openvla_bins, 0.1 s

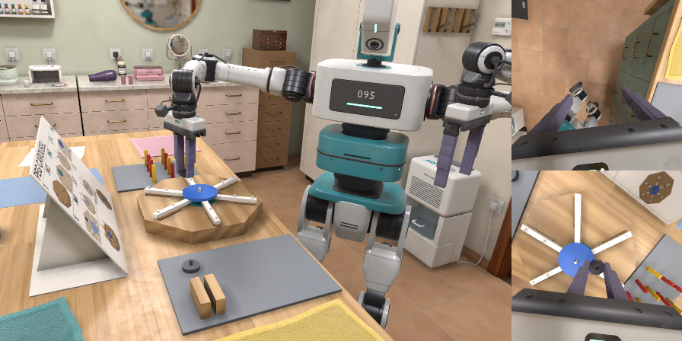R -204 2 1148, -5 92 39, -74 -30 60, 33. L 452 10 906, -4 92 38, -76 21 -61, 115. Base. Camera 1442, 5 -92 -38

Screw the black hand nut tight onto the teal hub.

138 132 122 129 119 124 0 128 128 128 128 128 128 229 128 128 128
